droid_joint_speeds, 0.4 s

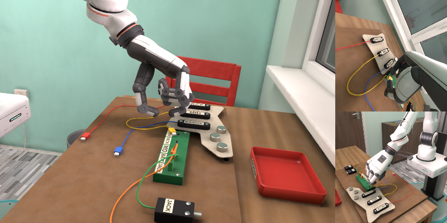R joints -15 8 125 -66 20 40, 607 81 828, 10 -35 -93, 95 31 -1, 9, tips 25 45 155, 25 88 157, 8 62 106, -14 57 94, -30 56 85. Torso joints 397. Base. Camera 691 -515 1106, -12 91 -40, 99 15 6

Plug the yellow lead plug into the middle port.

[0.07, 0.14, -0.12, 0.02, -0.14, -0.05, 0.93, 0.000, 0.000, 0.000, 0.000, 0.000, 0.000, 0.000, 0.000, 0.000, 0.000, 0.000, 0.000, 0.000, 0.000, 0.000, 0.000, 0.000, 0.000, 0.000]
